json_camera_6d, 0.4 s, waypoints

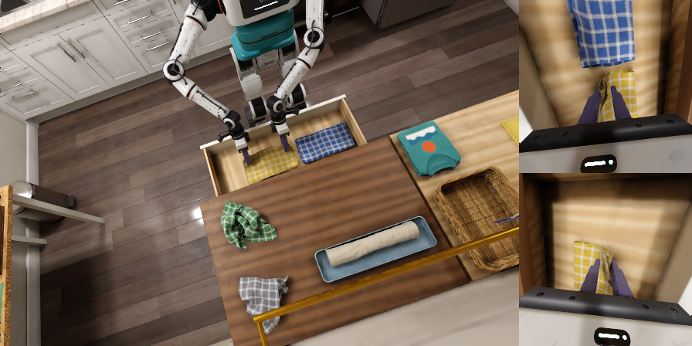R -56 -64 1387, 24 65 72, -23 -68 70, 26. L 131 -130 1385, 24 65 72, 23 68 -69, 26. Base. Camera 1976, -14 -34 -93
{"right": {"position": [-0.056, -0.064, 1.387], "rotation": [-0.942, 0.336, 0.015, -0.231, -0.680, 0.695], "gripper": 0.026}, "left": {"position": [0.131, -0.130, 1.385], "rotation": [0.943, -0.334, -0.016, 0.229, 0.682, -0.694], "gripper": 0.026}, "base": [0.000, 0.000, 0.000]}

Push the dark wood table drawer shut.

{"right": {"position": [-0.062, -0.081, 1.370], "rotation": [-0.942, 0.335, 0.016, -0.234, -0.689, 0.687], "gripper": 0.036}, "left": {"position": [0.125, -0.146, 1.367], "rotation": [0.942, -0.334, -0.017, 0.230, 0.684, -0.692], "gripper": 0.036}, "base": [0.000, 0.000, 0.000]}
